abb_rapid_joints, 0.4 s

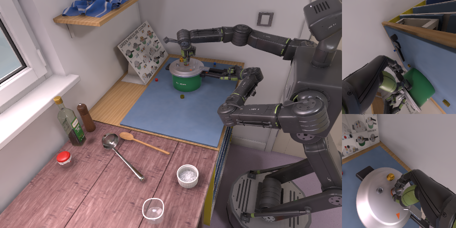R joints 97 16 -95 43 62 -105 106, 647 -271 176, -1 0 -100, 11 -99 0, 20, tips 16 29 124, 24 63 125, 6 64 125, -10 43 56, -22 42 51. L joints 62 -14 -90 95 0 -74 -19, 419 -254 115, 95 2 -30, 7 96 27, 24, tips 15 -27 124, 24 -64 126, 6 -66 126, -10 -43 56, -22 -42 51. Torso joints 446. Base. Camera 230 899 877, 32 -67 -67, -93 -37 -7
T_ROB_R: MoveAbsJ [96.9,15.6,-95.4,43.3,61.7,-104.7,105.8], vmax, fine, tool0;
T_ROB_R: g_MoveTo 19.7;
T_ROB_R: Set_thumb [15.5,28.9,124.3];
T_ROB_R: Set_index [23.7,63.5,125.0];
T_ROB_R: Set_middle [6.4,63.8,125.3];
T_ROB_R: Set_ring [-10.2,42.9,56.0];
T_ROB_R: Set_little [-21.9,41.8,51.1];
T_ROB_L: MoveAbsJ [62.2,-13.7,-90.5,95.3,0.4,-74.3,-18.6], vmax, fine, tool0;
T_ROB_L: g_MoveTo 23.5;
T_ROB_L: Set_thumb [15.2,-26.9,124.5];
T_ROB_L: Set_index [24.3,-64.3,125.8];
T_ROB_L: Set_middle [5.9,-66.5,125.6];
T_ROB_L: Set_ring [-9.8,-42.9,55.5];
T_ROB_L: Set_little [-22.0,-41.6,50.6];
Set_torso [446.2];
Set_base [0.0,0.0,0.0];

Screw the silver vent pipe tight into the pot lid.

T_ROB_R: MoveAbsJ [97.9,18.9,-96.9,49.8,62.6,-101.5,102.5], vmax, fine, tool0;
T_ROB_R: g_MoveTo 32.0;
T_ROB_R: Set_thumb [15.5,22.0,124.6];
T_ROB_R: Set_index [24.3,70.0,125.0];
T_ROB_R: Set_middle [7.2,71.7,125.4];
T_ROB_R: Set_ring [-10.2,40.6,58.3];
T_ROB_R: Set_little [-21.9,40.8,52.1];
T_ROB_L: MoveAbsJ [62.2,-13.7,-90.4,95.2,0.5,-74.3,-18.6], vmax, fine, tool0;
T_ROB_L: g_MoveTo 8.5;
T_ROB_L: Set_thumb [15.2,-39.8,120.5];
T_ROB_L: Set_index [23.1,-60.2,123.9];
T_ROB_L: Set_middle [5.8,-57.5,122.7];
T_ROB_L: Set_ring [-9.9,-43.1,55.3];
T_ROB_L: Set_little [-21.7,-41.6,50.5];
Set_base [0.0,0.1,0.0];
